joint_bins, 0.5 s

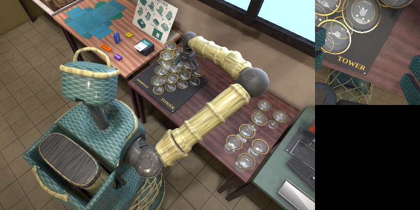R joints 122 26 60 102 116 70 66, 721 -17 262, 1 2 -100, -3 -100 -2, 112. Torso joints 568. Base. Camera -116 -419 1279, 42 33 -85, 57 -82 -3

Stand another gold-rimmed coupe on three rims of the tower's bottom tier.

132 172 116 156 110 129 94 254 128 128 128 128
